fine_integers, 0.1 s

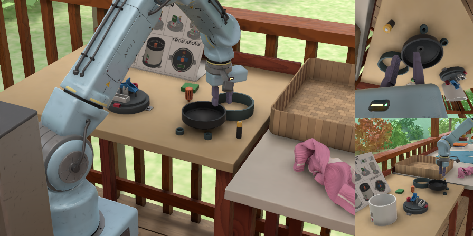R 583 -123 901, 0 1 -100, -77 64 1, 30. Camera -670 -628 1572, 79 39 -47, 44 -90 0
58323,-12312,90076,-13261,28445,155,3032

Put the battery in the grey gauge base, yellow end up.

58013,-16065,88776,-11751,29092,16,3031
